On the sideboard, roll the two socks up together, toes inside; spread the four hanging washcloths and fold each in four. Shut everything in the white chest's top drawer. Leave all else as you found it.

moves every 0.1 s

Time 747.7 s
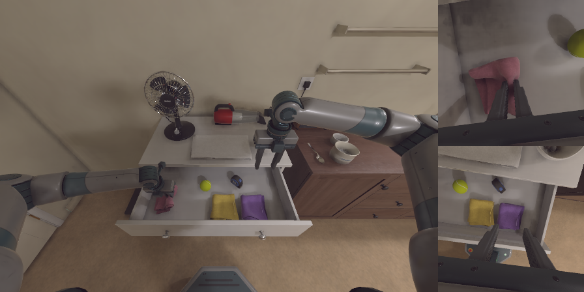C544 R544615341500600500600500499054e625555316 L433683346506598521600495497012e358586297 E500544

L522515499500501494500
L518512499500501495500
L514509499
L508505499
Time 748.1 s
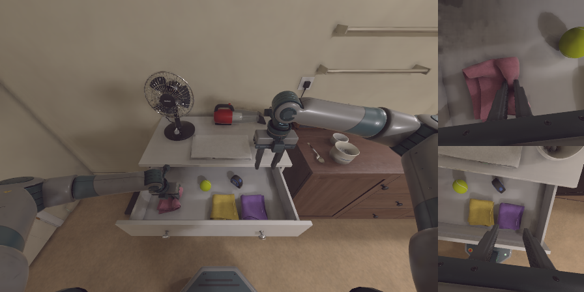C544 R544615341500600500600500499054e625555316 L439688346511597520599489496012e361591298 E500544

hold
L502500498500500499500
hold
hold
L500500499500500499540
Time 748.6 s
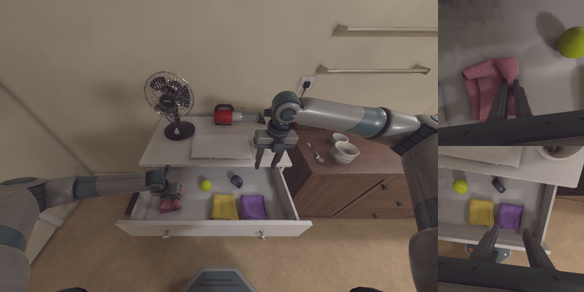C544 R544615341500600500600500499054e625555316 L441688346512597521599488496012e361591298 E500544

L500500499500500500540
L500500499500500500538
hold
hold
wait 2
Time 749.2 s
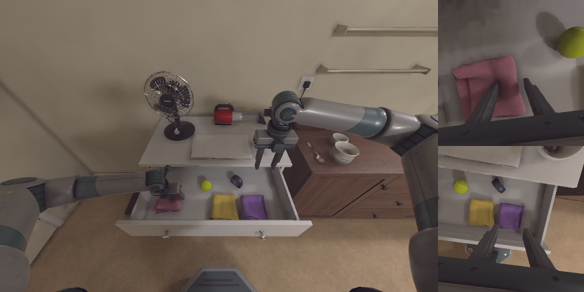C544 R544615341500600500600500499054e625555316 L441688346512597521599488496056e361591298 E500544

L500489498
L499478496
L499464495
L500455494e490477502
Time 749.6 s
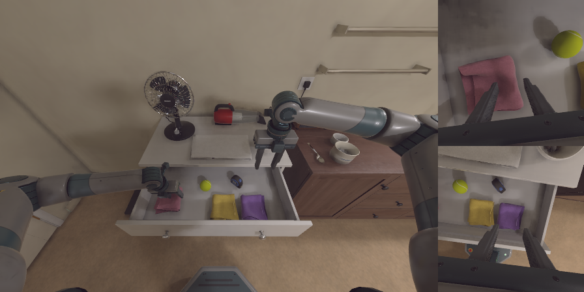C544 R544615341500600500600500499054e625555316 L440680345512597521599488496056e359588297 E500544

L501450495e490474503
L500448495e491473503
L501448495
L500448496
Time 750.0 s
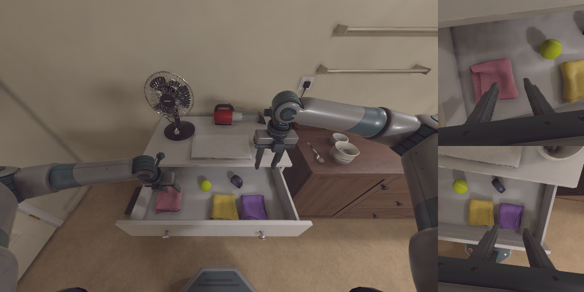C544 R544614341500600500600500499054e625555316 L440661343512597521599488496056e355579298 E500544

L501448496
L503448497
L506449500500500502500e503475513
L509450503499500504500
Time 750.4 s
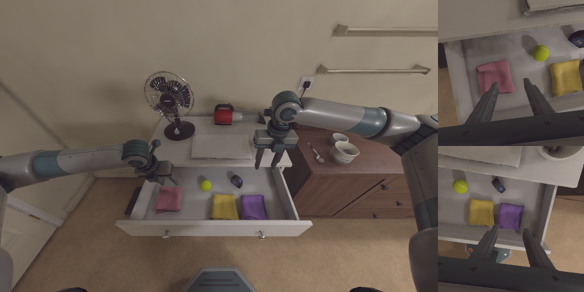C544 R544614341500600500600500499054e625555316 L442643343511597521599489496056e354570299 E500544

L511450505499499505500
L512450506499499505500
L513450506500499505500
L513452506500499505500
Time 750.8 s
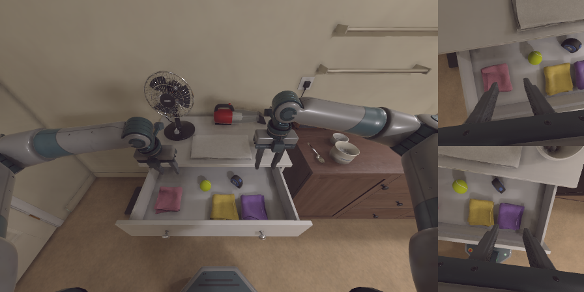C544 R544614341500600500600500499054e625555316 L446625345505598521600495497056e360561308 E500544

L510460504500499505500
L507470503e514480515
L504483501500500502500
hold
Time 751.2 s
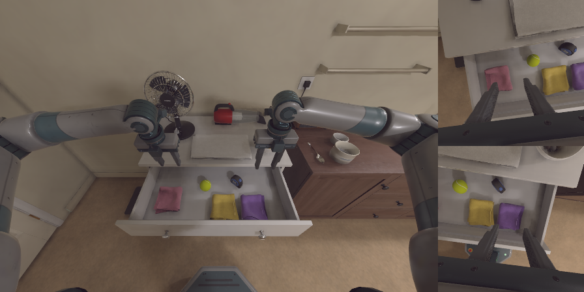C544 R544614341500600500600500499054e624555316 L448615347501598521600499498056e365554314 E500544

hold
hold
hold
B500498500
B501495500
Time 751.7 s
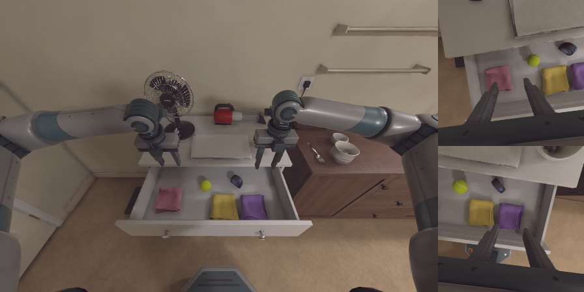C544 R544614341500600500600500499054e625555316 L448615347501598521600499498056e365553314 E500544

L501499499 B502490500
B503485500
B503481500
B504477500
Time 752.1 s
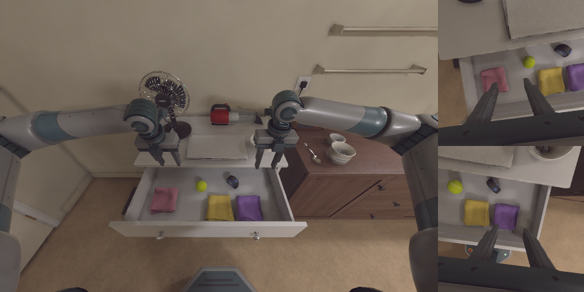C544 R544614341500600500600500499054e624555315 L448615347501598521600499498056e364553314 E500544

B504473500
B505469500
B506466499
B506462499
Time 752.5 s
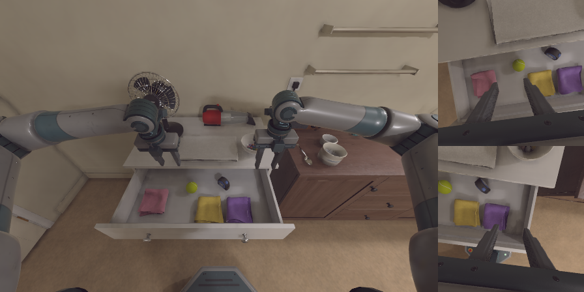C544 R544614341500600500600500499054e623555316 L448615347501598521600499498056e363553314 E500544

B507458500
B508455500
B508452500
B508448500
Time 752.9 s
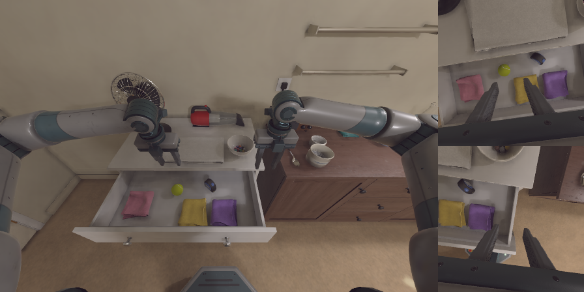C544 R544614341500600500600500499054e622555315 L448615347501598521600499498056e363553313 E500544

B509445500
B509443499
B510440499
B510437500
